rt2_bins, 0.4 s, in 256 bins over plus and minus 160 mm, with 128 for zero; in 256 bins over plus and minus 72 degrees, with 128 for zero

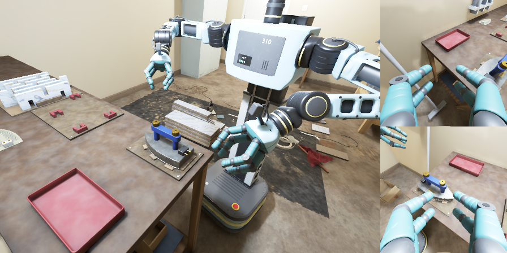R 455 -202 209, 55 56 -62, 71 -70 1, 35, tips 19 -26 131, 19 26 131, -19 26 131, -19 -26 131. L 560 205 179, 72 -40 -57, -49 -87 0, 44, tips 19 30 131, 19 -30 131, -19 -30 131, -19 30 131. Base. Camera 862 370 491, -60 -57 -57, -71 70 5

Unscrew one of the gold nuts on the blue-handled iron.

0 143 151 125 129 156 95 173 128 128 128 128 128 128 128 128 128 128 128 128 128 128 128 128 128 128 155 128 128 128 128 128 128 128 128 128 128 128 128 128 128 128
